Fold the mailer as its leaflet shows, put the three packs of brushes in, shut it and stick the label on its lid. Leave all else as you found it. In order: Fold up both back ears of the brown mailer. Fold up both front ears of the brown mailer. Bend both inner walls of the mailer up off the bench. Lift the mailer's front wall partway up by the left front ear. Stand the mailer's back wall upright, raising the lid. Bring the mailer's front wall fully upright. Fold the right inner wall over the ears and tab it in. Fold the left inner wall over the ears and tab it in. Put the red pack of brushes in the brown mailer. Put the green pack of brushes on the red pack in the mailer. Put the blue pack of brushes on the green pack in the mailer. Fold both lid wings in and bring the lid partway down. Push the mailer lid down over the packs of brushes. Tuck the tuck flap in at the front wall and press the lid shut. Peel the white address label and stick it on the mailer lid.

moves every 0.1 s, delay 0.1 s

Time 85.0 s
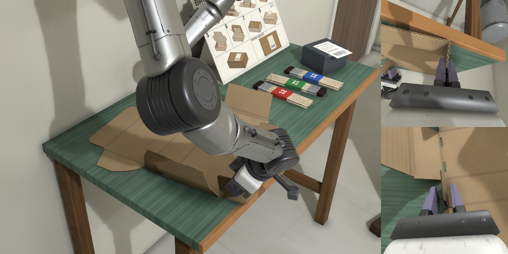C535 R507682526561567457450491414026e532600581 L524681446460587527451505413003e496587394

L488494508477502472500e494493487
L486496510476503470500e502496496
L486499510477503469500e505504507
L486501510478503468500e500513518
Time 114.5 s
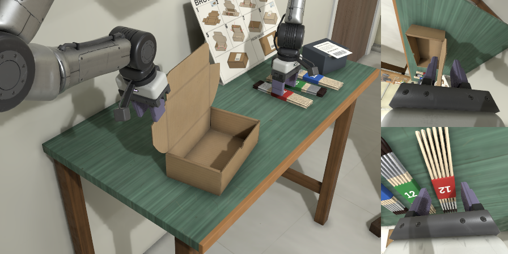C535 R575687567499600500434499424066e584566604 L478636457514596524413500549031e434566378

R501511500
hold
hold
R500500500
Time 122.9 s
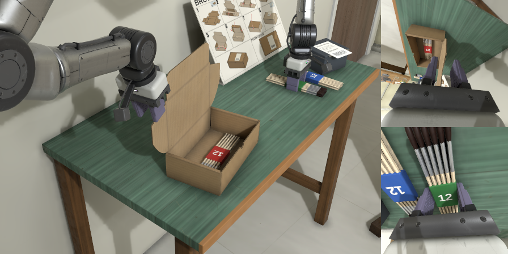C535 R588691582499600499445499417046e585566602 L478636457514596524413500549031e434566378

hold
hold
R500481500500500500496
R500460499
R499448498500498500500
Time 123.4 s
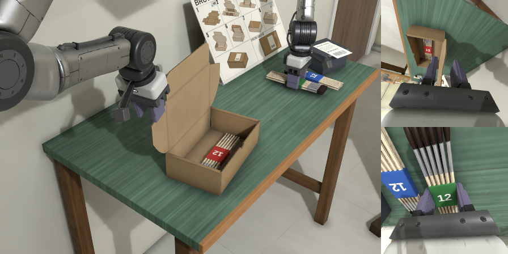C535 R588686582499600499445499417046e586564604 L478636457514596524413500549031e434566378

R493449491500495500500
R481465474500488500500
R470483458500481500500
R463496447500476500500e488524496
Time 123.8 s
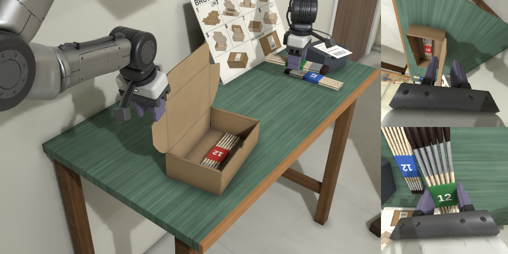C535 R583669576500600500455500411046e587549613 L478636457514596524413500549031e434565378

R462499446500474500500e485531492
R461500446499473500500e484535488
R462500446499474500500e483537483
R461501446500474501500e479540480
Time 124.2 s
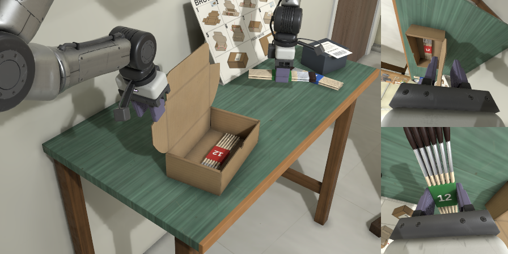C535 R567668553500600499491499400046e582561609 L478636457514596524413500549031e434566378

R461500446500474500500e475541477
R462500446500474500500e472542474
R462500446500473500500e469542471
R462500446500473500500e465540468
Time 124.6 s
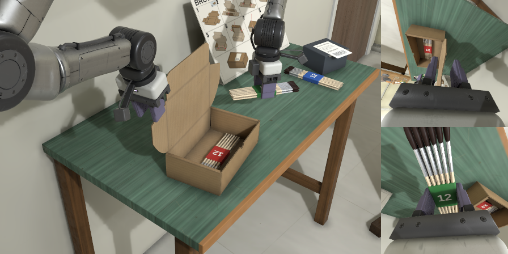C535 R551668531500600499529499404046e571578600 L478636457514596524413500549031e434566378

R461500446500474500500e461538465
R462500446500474500500e458534462
R463500446499474500500e456531460
R463500447500474500500e454526458
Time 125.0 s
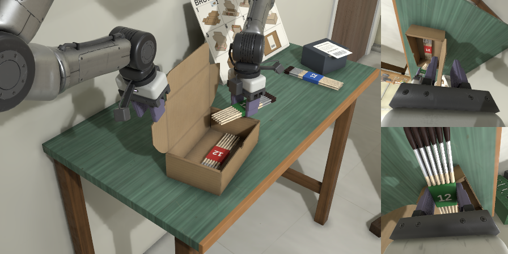C535 R534668508500600500563500423046e555594585 L478636457514596524413500549031e434566378

R464500450500476500500e455521457
R470499459500480500500
R478500471500485500500
R489500484500492499500
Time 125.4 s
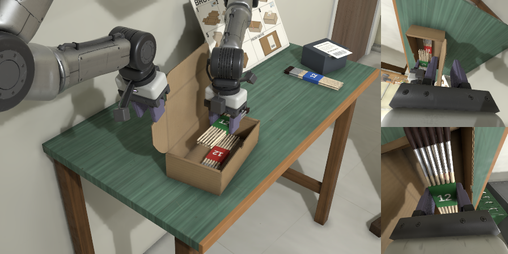C535 R521668490500600500583500445046e537603569 L478636457514596524413500549031e434566378

R495500492500497500500
R499500498499499500500
hold
R500500500500500500500
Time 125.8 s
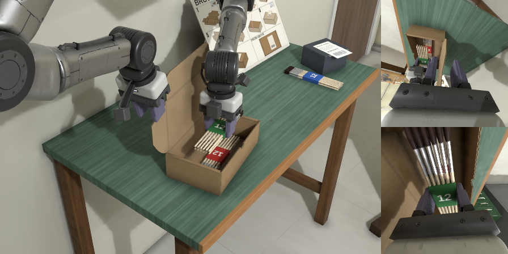C535 R518668486501600499588499452046e533604564 L478636457514596524413500549031e434566378

hold
R500502500
R499515501
R498529501
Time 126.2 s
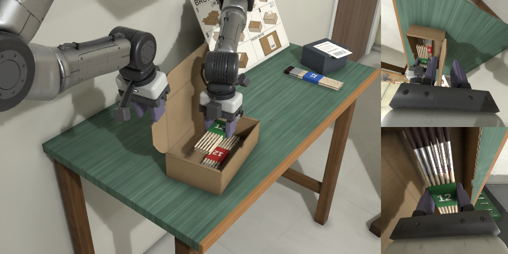C535 R518669486501600499588499452046e533604564 L478636457514596524413500549031e434566378

R499535500
R500533500e496502490
R500526500
R499518500500500500514
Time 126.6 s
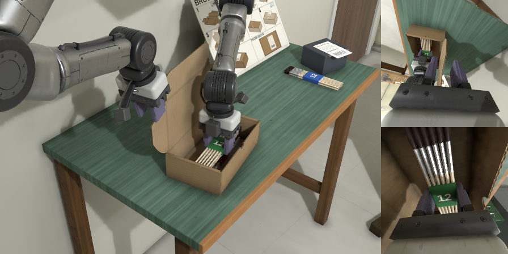C535 R518683486501600500588499452046e532605560 L478636457514596524413500549031e434566378

R500509500
hold
hold
hold
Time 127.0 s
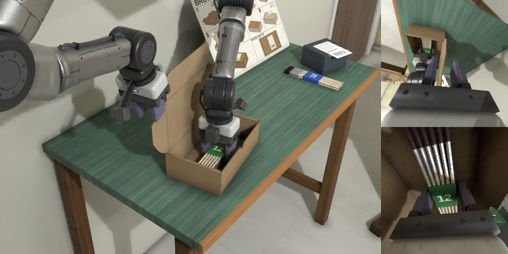C535 R518687486501600500588499452060e532605558 L478636457514596524413500549031e434566378

hold
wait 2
R501480500
R502460501500500500506
R508453508500504500500
